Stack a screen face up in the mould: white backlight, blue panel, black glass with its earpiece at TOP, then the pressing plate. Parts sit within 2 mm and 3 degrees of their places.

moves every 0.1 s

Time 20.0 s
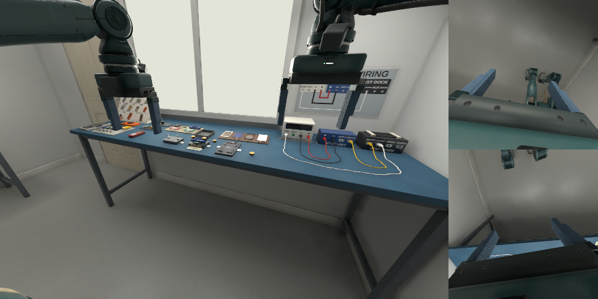C525 R545523329499600500403499525110e574486261 L444531341500600500597500476110e403493280 E514525

hold
E499508
E498525
E497540
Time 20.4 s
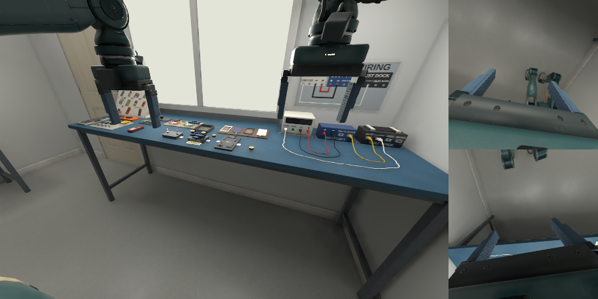C528 R545521329499600500403499524110e574485262 L444530340500600500597500476110e402492280 E514528

E497541
hold
hold
hold
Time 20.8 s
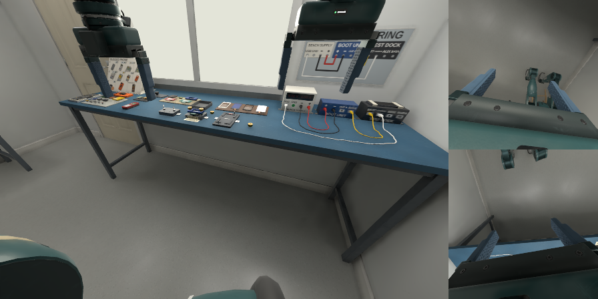C535 R544519330499600500403499523110e574482263 L443527341500600500597500477110e402489280 E514535

hold
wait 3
B501501500
B505503499
B511506498
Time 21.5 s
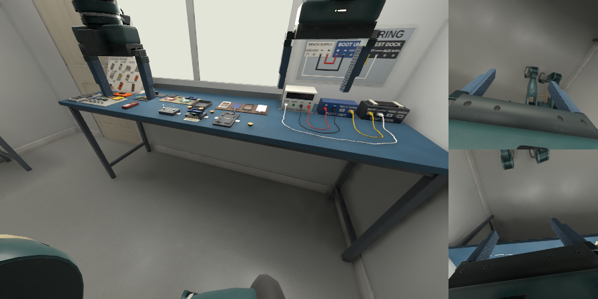C535 R544519330499600501403499523110e574482263 L443527341500600500597500477110e402489280 E513535

B518509498
B525513497
B531516496
B536519495
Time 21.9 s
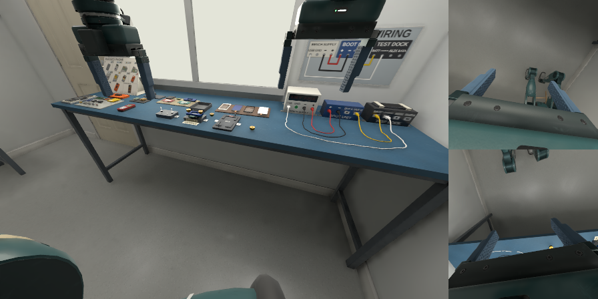C535 R544519330499600501403499523110e574482261 L443527341500600500597500477110e402489278 E513535

B541521494
B545523493
B550526493
B554528492
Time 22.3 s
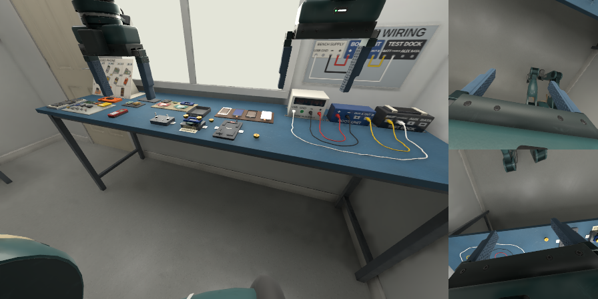C535 R544519330499600501403499523110e574482260 L443527341500600500597500477110e403489277 E513535

B557530492
B559531491
B562532491
B563533491
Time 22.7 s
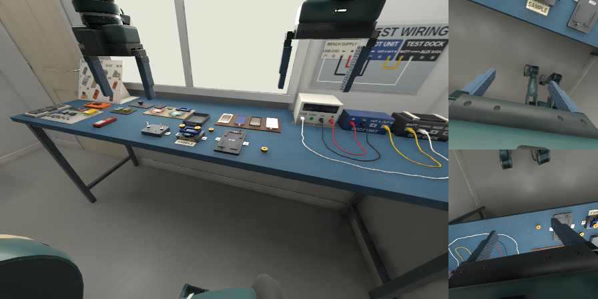C535 R544519330499600501403499523110e574482263 L443527341500600500597500477110e402489280 E513535

B564533491
B564533491
B564533491
B563532491
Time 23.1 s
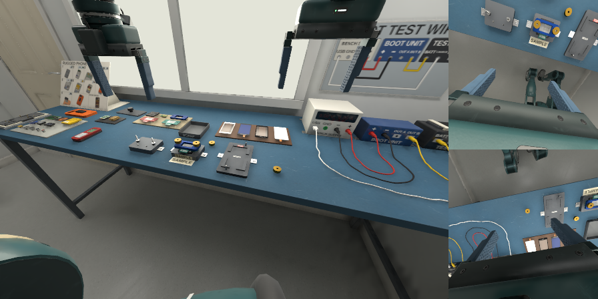C535 R544519330499600500403499523110e574482260 L443527341500600500597500477110e403489276 E513535

B561531491
B558530492
B555529492
B552527493
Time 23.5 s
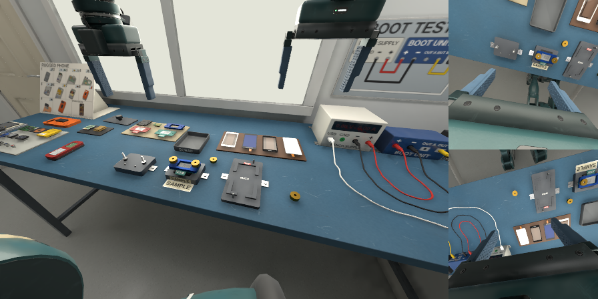C535 R544519330499600500403499523110e574482260 L443527341500600500597500477110e403489276 E513535

B548525493
B543523494
B538520494
B532517495
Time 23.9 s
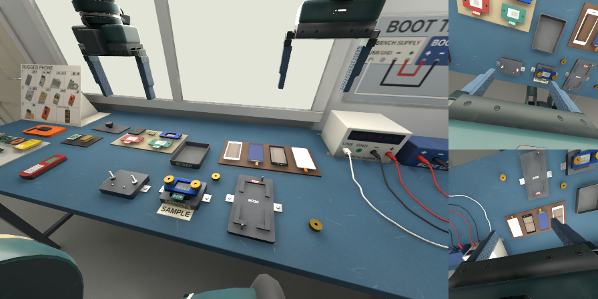C535 R544519330499600500403499523110e574482261 L443527341500600500597500477110e403489278 E513535

B527514496
B521511497
B515508498
B508504499
